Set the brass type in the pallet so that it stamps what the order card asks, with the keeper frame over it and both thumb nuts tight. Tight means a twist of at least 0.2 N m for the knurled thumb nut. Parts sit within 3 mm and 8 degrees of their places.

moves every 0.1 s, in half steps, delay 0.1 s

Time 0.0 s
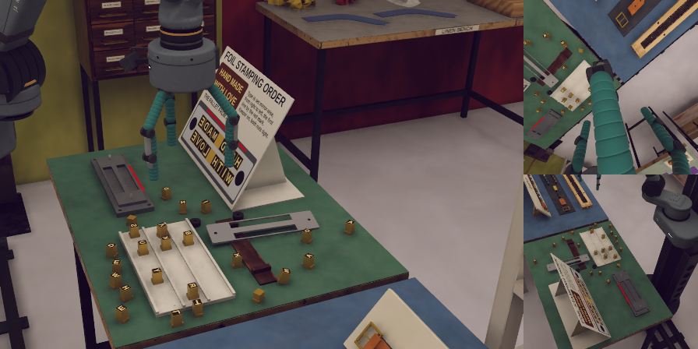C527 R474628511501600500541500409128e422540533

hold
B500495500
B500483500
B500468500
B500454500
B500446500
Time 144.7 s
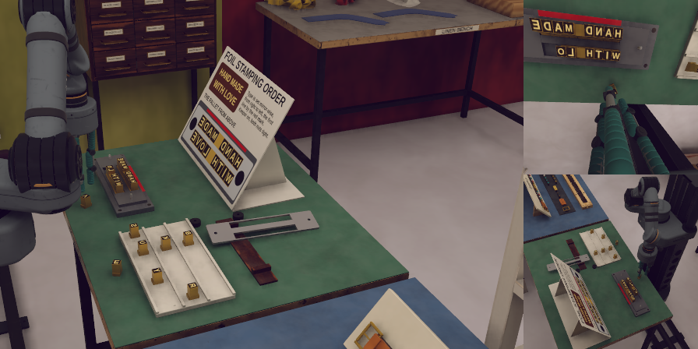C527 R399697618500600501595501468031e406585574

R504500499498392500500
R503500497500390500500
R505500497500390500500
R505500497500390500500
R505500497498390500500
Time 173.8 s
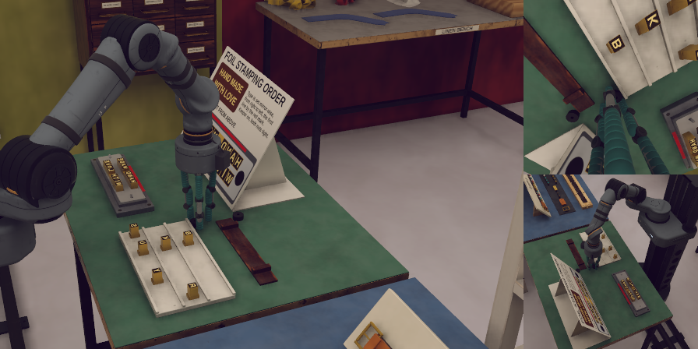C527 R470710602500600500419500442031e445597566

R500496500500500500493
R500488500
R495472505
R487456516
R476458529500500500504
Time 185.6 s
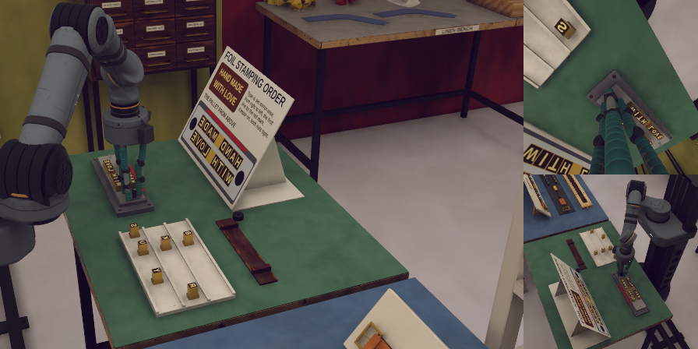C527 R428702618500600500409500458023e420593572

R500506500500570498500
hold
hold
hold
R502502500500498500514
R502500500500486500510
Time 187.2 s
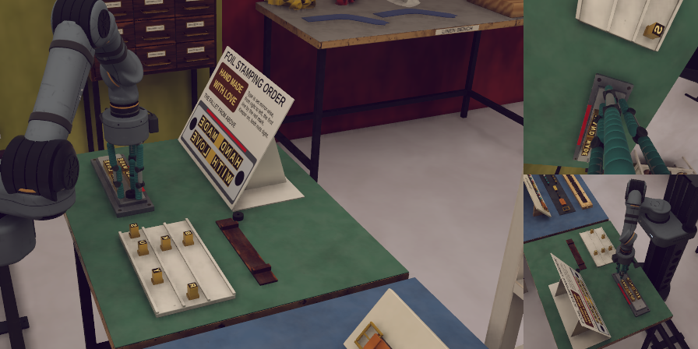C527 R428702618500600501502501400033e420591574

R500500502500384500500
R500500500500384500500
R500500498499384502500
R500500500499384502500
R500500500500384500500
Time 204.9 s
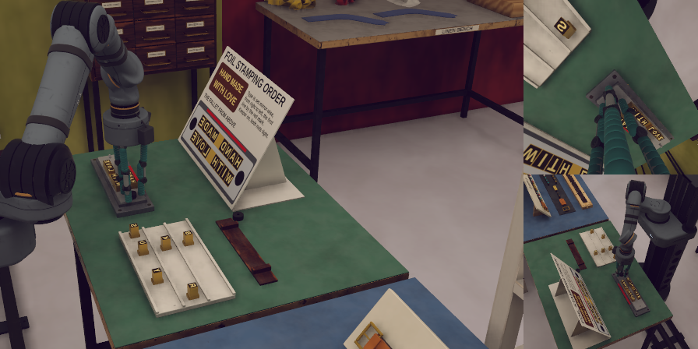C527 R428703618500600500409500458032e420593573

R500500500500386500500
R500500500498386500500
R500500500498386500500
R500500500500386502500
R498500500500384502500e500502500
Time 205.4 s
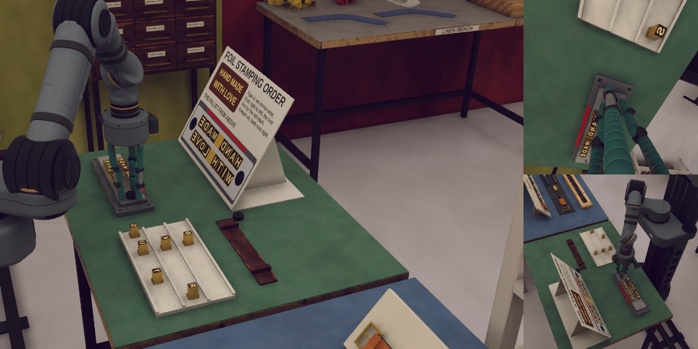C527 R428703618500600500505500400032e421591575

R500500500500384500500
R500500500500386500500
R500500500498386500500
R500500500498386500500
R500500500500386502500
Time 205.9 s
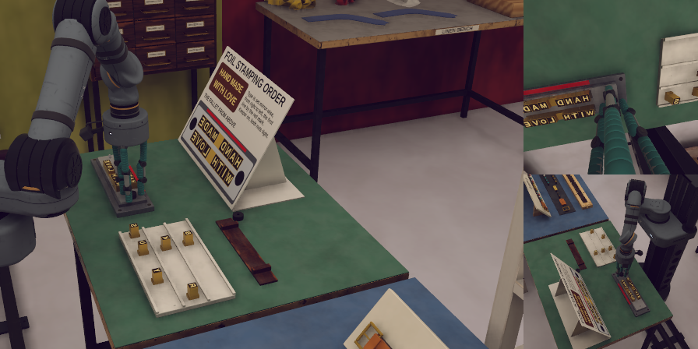C527 R428703618500600500590500457033e421590576

R500500500500394502491
R500500500500434500500
R500500500498476500500
hold
R502500500500508500490
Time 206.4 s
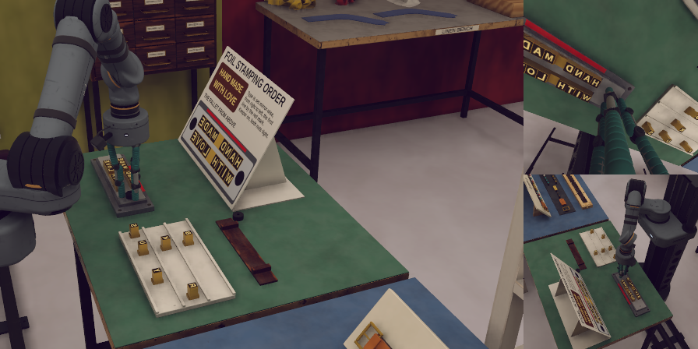C527 R428703618500600500598500517025e421589577

R502500500500548498490
R502500500500592498490
R502500500500612498500e496506491
R502500500501616498500
R501500498501618498500
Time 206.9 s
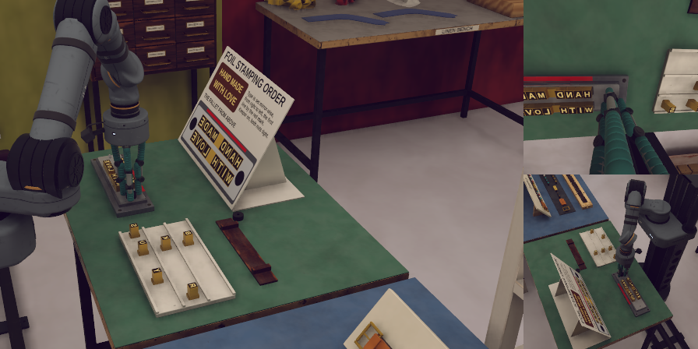C527 R428703618500600500593500462023e421589576

R501500498500616498500
R501500498500616500500
R501500498500616498500
R501500498500616498500e496508493
R501500498500616498500
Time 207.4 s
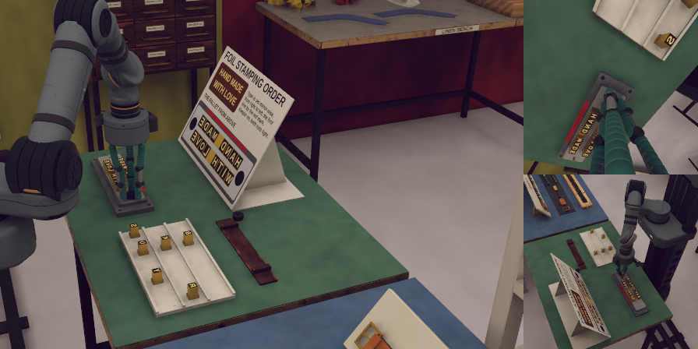C527 R428703618500600500499500400023e421590575

R500500498500616498500
R500500498500618498500
R500500498500618498500
R500500498500618498500
R500500498500620500500
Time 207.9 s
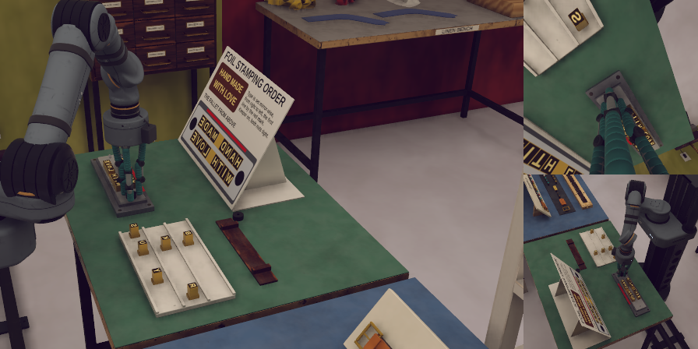C527 R428703618500600500412500453023e420592574

R500500498500614500500
R500500500500576500500e499508496
hold
hold
hold
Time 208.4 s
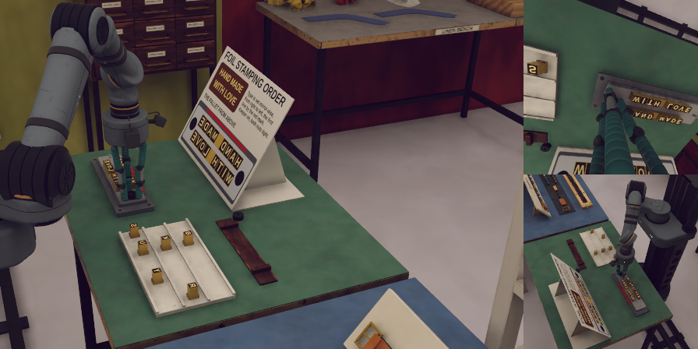C527 R428703618500600500401500514023e420593573

R502500500500502500514
R502500500500502500512
hold
hold
hold
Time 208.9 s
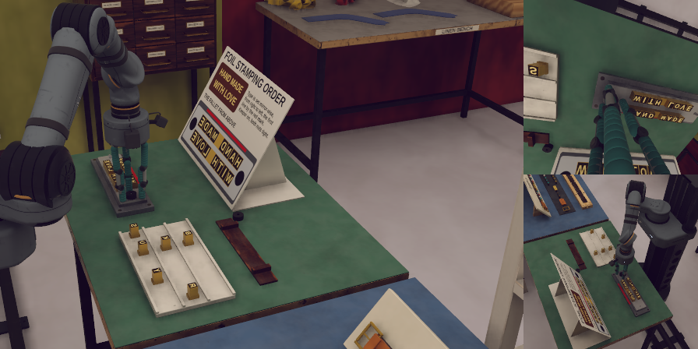C527 R428703618500600500401500516035e420593572

hold
R500494500
R502482500500498500500
R512474497500484500500
R528470495500464500500
R546478493500438500500
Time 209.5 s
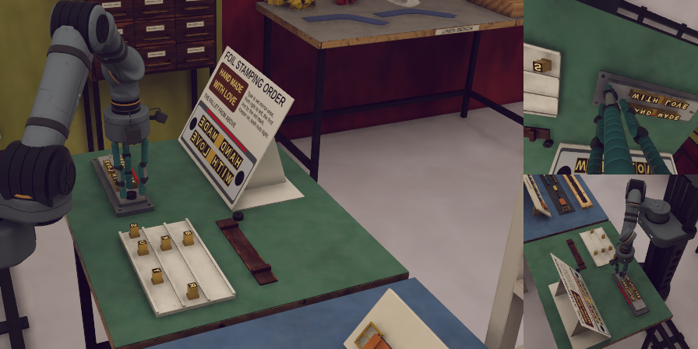C527 R428700618500600500401500514035e421592571

R564490492498416500500
R574498490498402500503
R578500489500396500500
R579500486500394500500
R579500486500394500495e539514492
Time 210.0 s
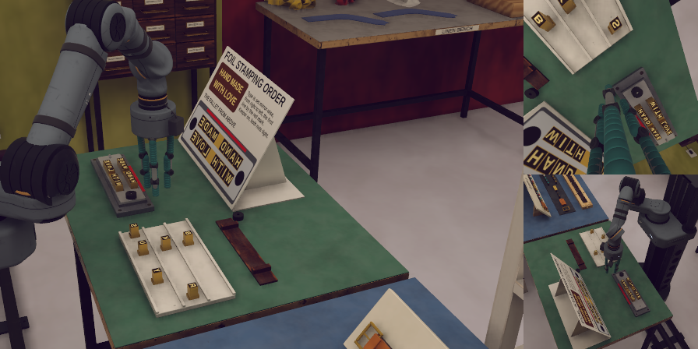C527 R444697616500600500416500446037e429590570

R580500488500394500500
R579502486500394500500
R578500491500394500500
R578500489500394500500
R578500489500394500500
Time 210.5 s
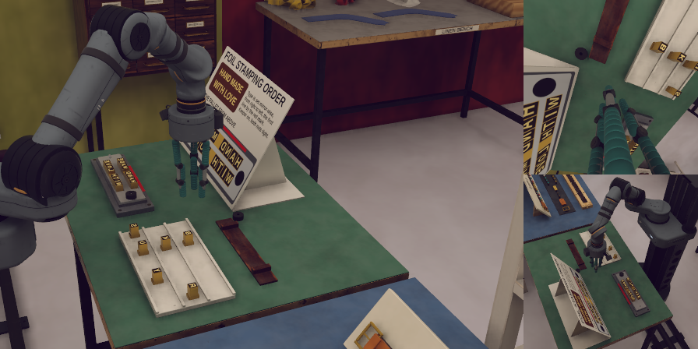C527 R467697612500600500508500400034e441594570

R580500488502394500500
R575508487500398500500
R567518489500406500500
R552526493500428500500
R532526496500458500500
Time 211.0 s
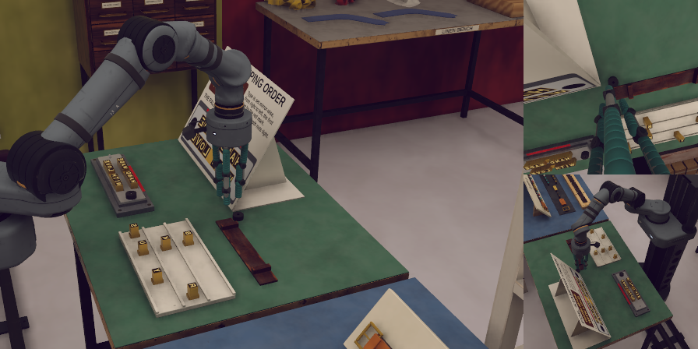C527 R487698610500600500586500449034e453600571

R512520499501480498500
hold
hold
R500498500500500500500
R500500500
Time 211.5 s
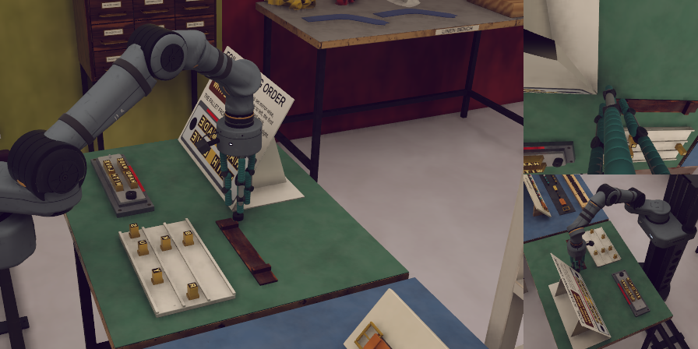C527 R492702609500600500595500467034e455603571

hold
R500504500
R500510500
R500520500
R500530500
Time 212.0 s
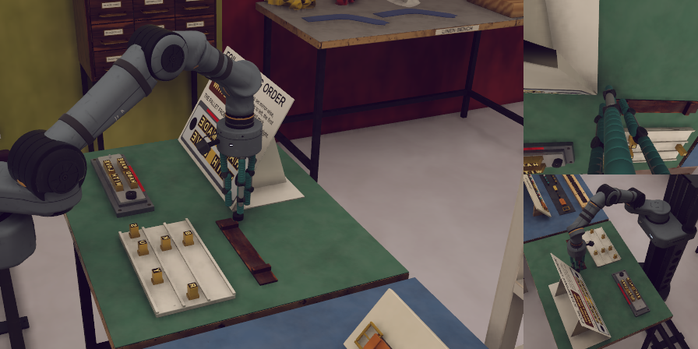C527 R492703609500600500595500468034e456604571

R500532500500500500503e504522499
R500524498
R500512498500500500489
hold
R500502502
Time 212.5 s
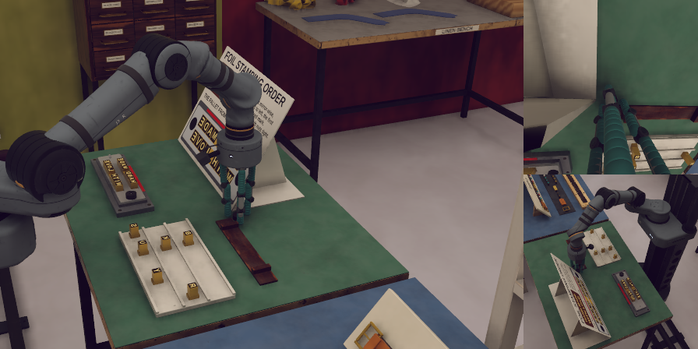C527 R492709609500600500595500468037e457608572

hold
hold
hold
R498494500500500500490
R496484499500498500490
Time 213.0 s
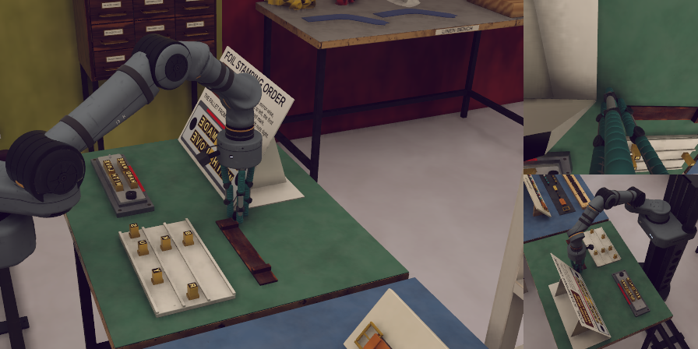C527 R492710609500600500595500468024e457608572

R479464499500486500490
R450442498500468500500
R415442499500448500500
R385462502498428500500
R372482509499416502500
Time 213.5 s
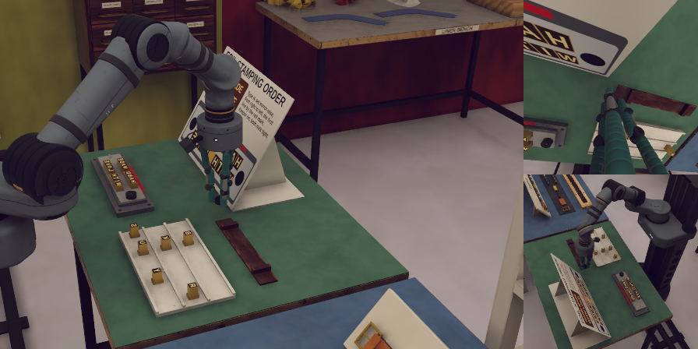C527 R481699609501600501599499490023e449598568

R372494518499412502500
R379500526497412503500
R386500537497412503500
R390500548499412502500
R397502557500412502500
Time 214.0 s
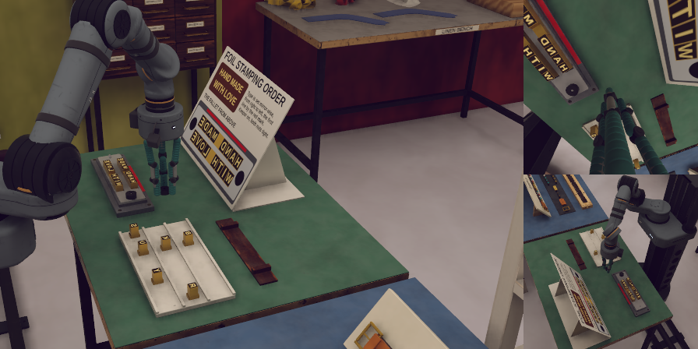C527 R448697614501600500576499565023e431589570

R405502565500412502500e456512546
R411500574499412502500
R420500584500412502500
R426502593500412502500
R433502602500412502500
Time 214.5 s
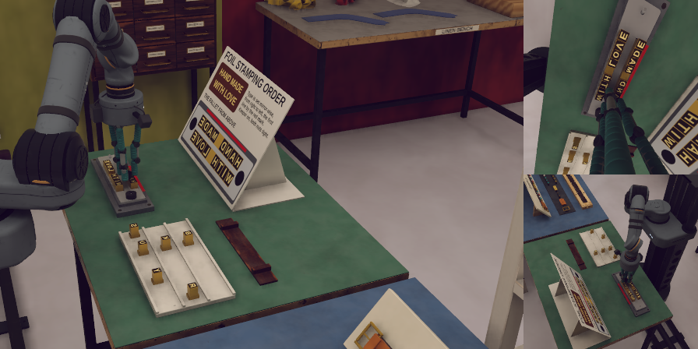C527 R421697634500600499495501600023e418591584

R440500612502412500500
R448502614502416500500
R456504612502422500500
R469508590502440501500
R483514556502464500500
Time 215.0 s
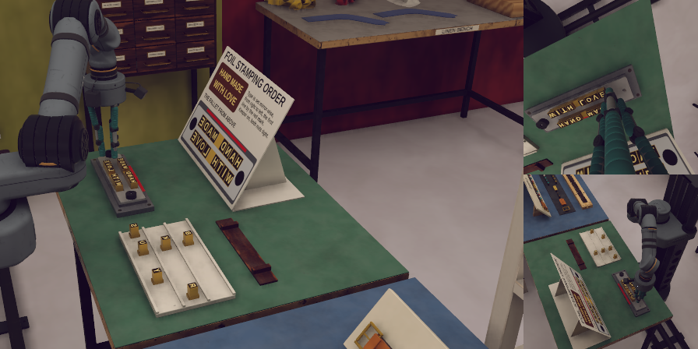C527 R406698664500600499427501568023e409600609

R496514526504482499500
hold
hold
R500500500
hold
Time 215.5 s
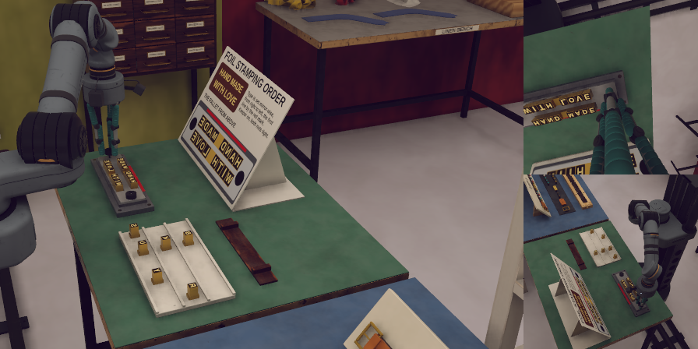C527 R405700669500600500419500559023e407605615

R500502500
R500502500
R498504500
R498506500
R500506500
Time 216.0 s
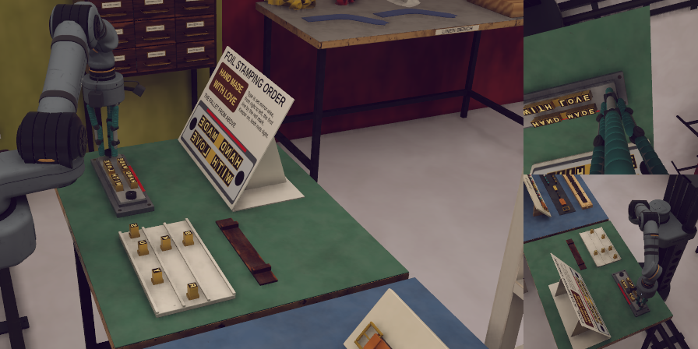C527 R405700669500600500419500559023e406605615

R500506500500500502500
R500506500
R500508500
R500506500
hold
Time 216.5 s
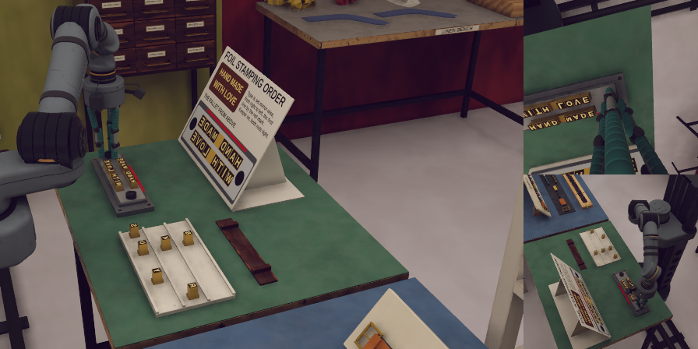C527 R404702669499600500419499559023e407606615

hold
R500500500500548500500e502510500
R500500500500598498500
R500500500500616498500
R500500500500616500500
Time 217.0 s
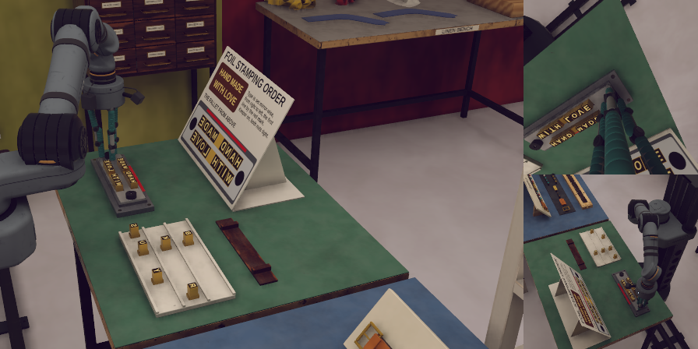C527 R405703669500600500445500583023e407607615

R500500500500616500500
R500500500500616500500
R500500500500616500500
R500500500500618500500e503510497
R500500500500618500500
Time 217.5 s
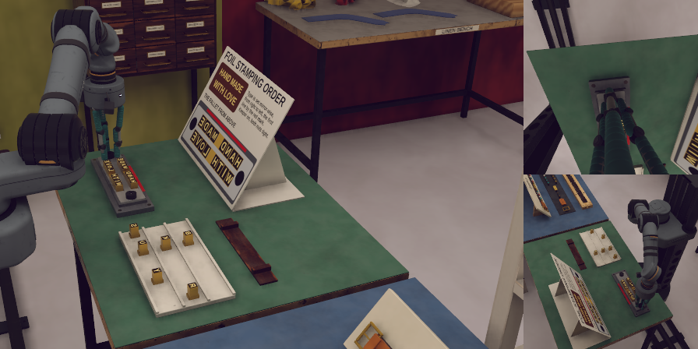C527 R405703669500600500557500582023e407608615

R500500500500616500500
R500500500500616500500
R500500500500618498500
R500502500500618498500e500510494
R500502500500616500500
